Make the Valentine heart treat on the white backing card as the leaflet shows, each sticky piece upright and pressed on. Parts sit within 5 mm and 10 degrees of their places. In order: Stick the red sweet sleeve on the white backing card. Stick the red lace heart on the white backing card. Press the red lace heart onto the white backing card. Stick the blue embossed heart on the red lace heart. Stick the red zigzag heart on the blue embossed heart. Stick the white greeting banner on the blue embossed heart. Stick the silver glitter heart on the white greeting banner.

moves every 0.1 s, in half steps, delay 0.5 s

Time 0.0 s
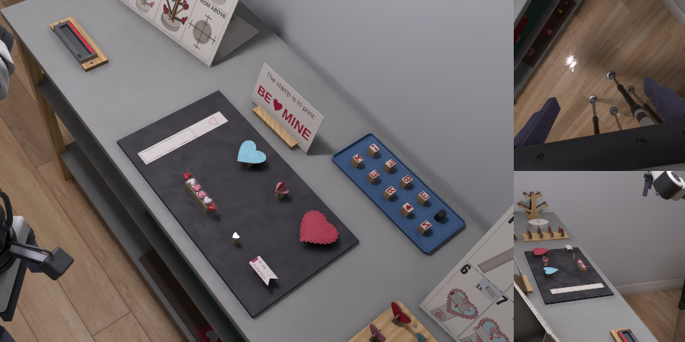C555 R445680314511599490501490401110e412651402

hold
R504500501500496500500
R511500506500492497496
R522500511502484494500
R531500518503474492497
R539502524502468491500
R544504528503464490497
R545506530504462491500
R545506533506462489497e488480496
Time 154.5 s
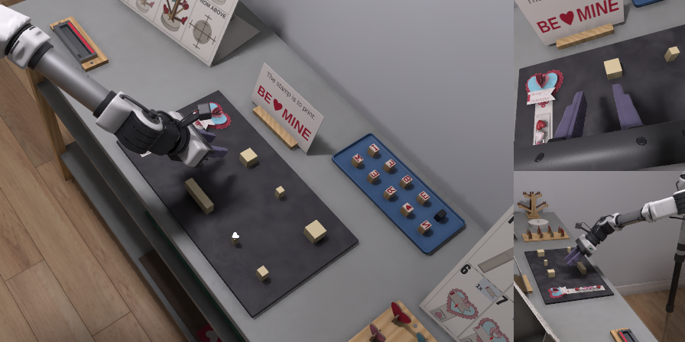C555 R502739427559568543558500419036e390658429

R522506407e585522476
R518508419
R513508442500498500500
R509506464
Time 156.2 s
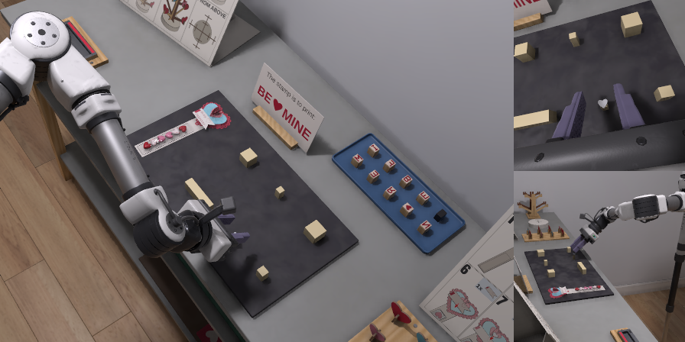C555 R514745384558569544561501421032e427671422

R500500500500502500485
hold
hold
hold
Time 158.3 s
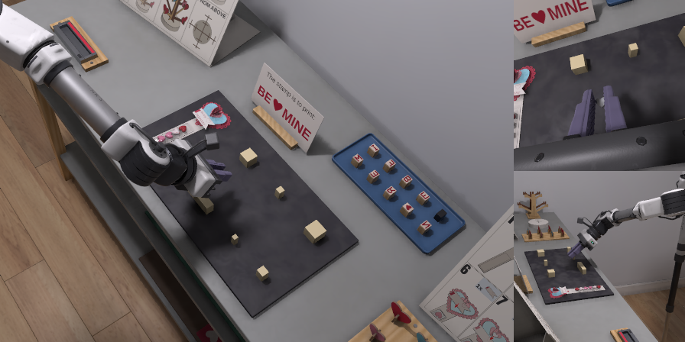C555 R505739416559569542558500418014e398660428

R478528581e482512501
R483524557e489512502
R489516534500500500500e494506501
R497506515
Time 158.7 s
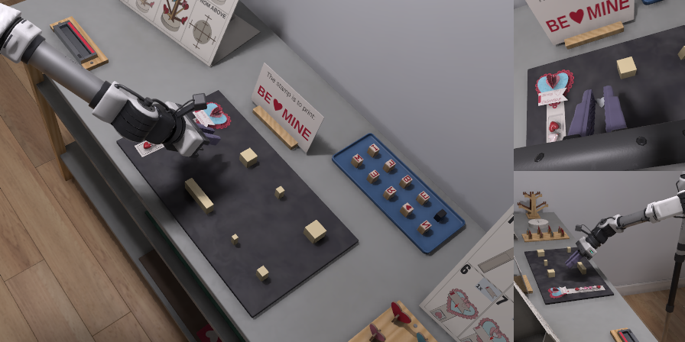C555 R498740438560569541557500418014e385657428

R499502504
hold
hold
R509506504
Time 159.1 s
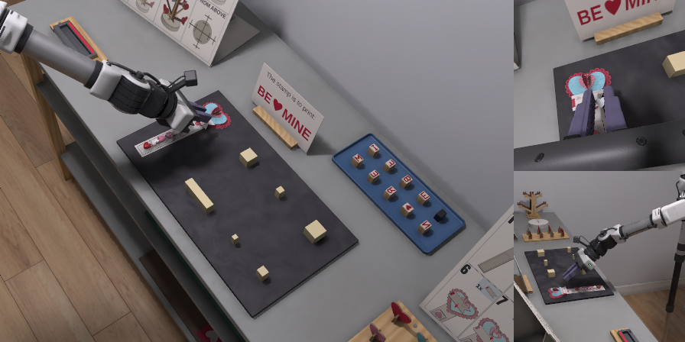C555 R493745456560569540555500417014e381658428

R519514511
R520526513
R514532511
R508524506501500498500
R502514501501500498511e503514502
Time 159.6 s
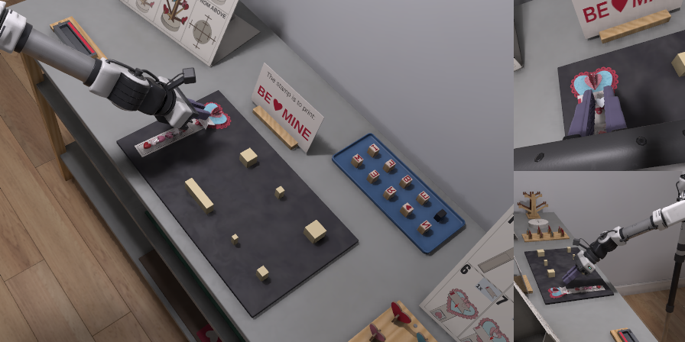C555 R493746457560569540555500417014e381659428

R500506500e504502501
Re500500500
hold
hold
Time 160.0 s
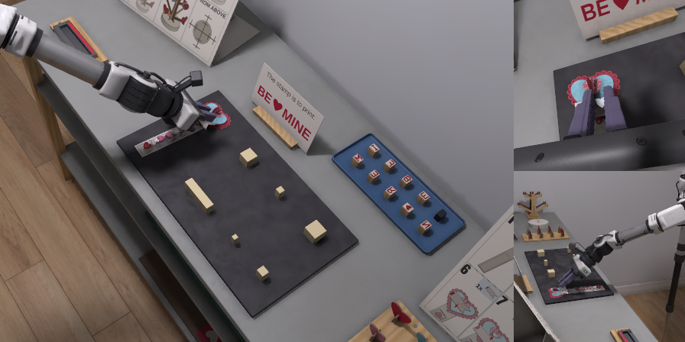C555 R497751460560569540555500417014e384664429

hold
R500492500
R500484500500500500482
R498486499
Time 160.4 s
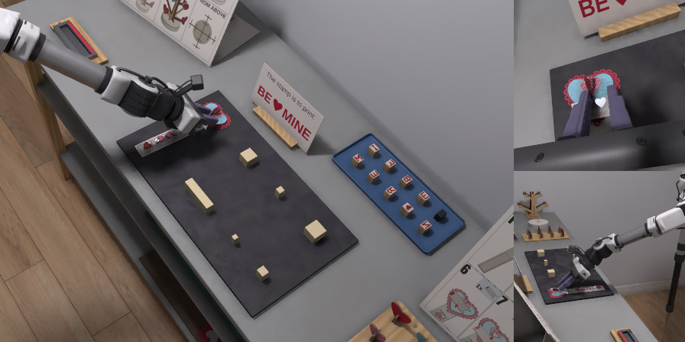C555 R497753460561568541555500417025e385665430

R497496498
R497504498
R498506499
R500508500
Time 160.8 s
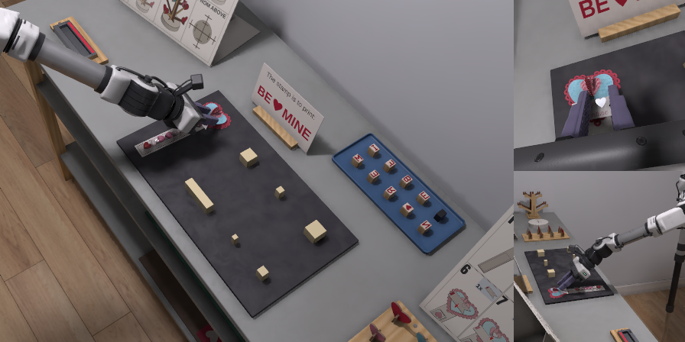C555 R497752460561568541555500417025e385665430

R500510500
hold
R500506500
hold
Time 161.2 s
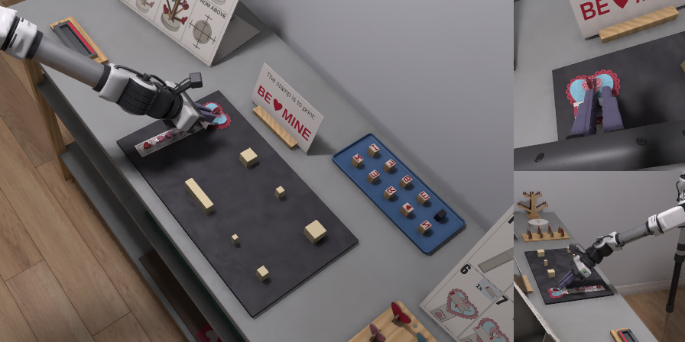C555 R496751460561568541555500417003e384664429

hold
R500490500499500502505
R498472499499500502540
R489444492500500500540
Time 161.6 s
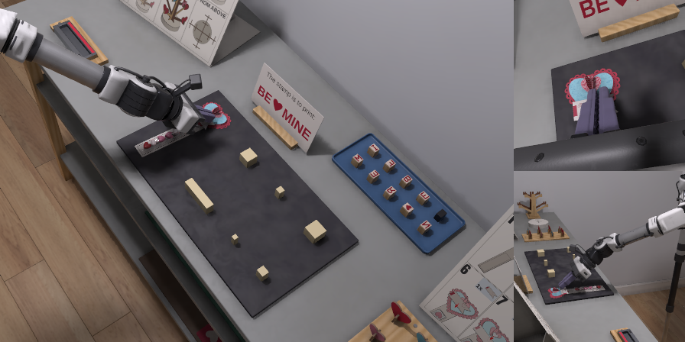C555 R496752460561568541555500417003e384665430

R473428483500500500540e462450487
R451428469500500500540e439452482
R436438455500500500540e418472479
R432448454500500500540e412486477
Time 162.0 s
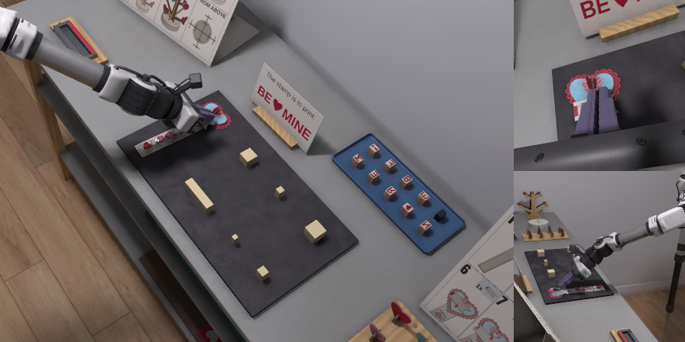C555 R496750460561568540555500417003e384665430

R440456460500500500540e419498478
R457470471500500500540e446500482
R474482481498500499536
R489492492
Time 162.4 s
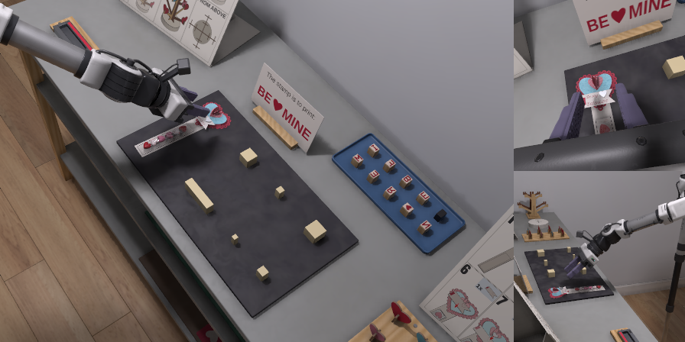C555 R489736454561568541555500417043e376655427

hold
hold
hold
hold
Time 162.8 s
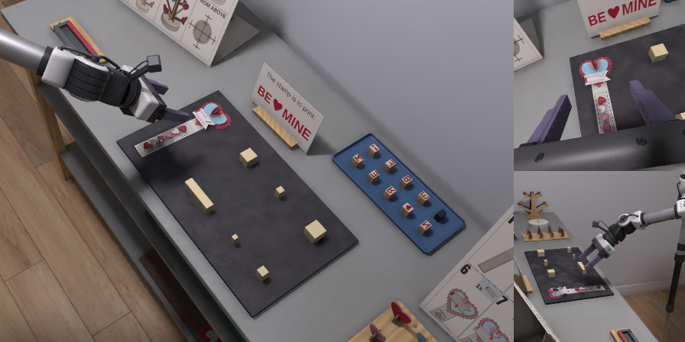C555 R478728447561568541556500417086e360653422

hold
hold
hold
hold
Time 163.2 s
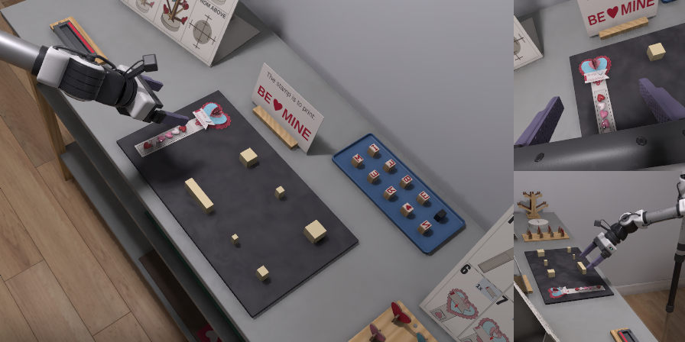C555 R477728446561568540556500417100e358652421

hold
hold
hold
hold
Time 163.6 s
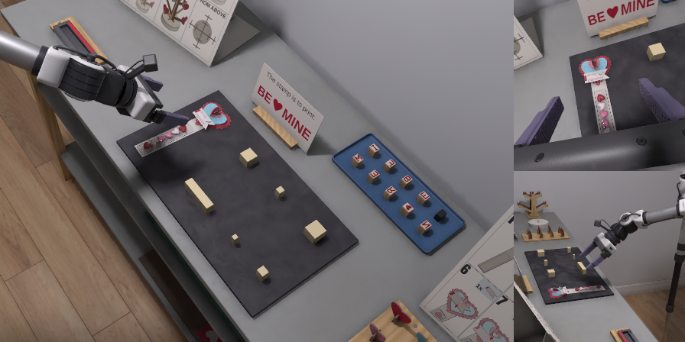C555 R477728446561568540556500417100e358652421

done
